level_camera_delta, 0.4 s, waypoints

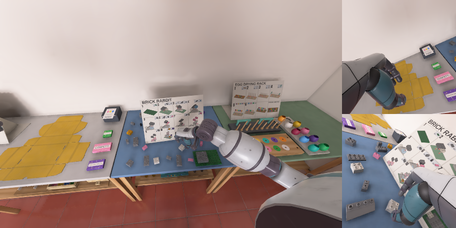R 72 659 416, 0 100 0, -73 0 68, 27, tips 21 25 153, 22 91 155, 9 54 93. L -613 318 236, 0 100 1, 32 1 -95, 36, tips 21 -30 154, 30 -86 154, 5 -87 154. Base. Camera 712, 0 69 73, 100 0 0

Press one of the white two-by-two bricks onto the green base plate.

R501521499500500499495t500505500i500496500m500500500 L500500500t500500500i500499500
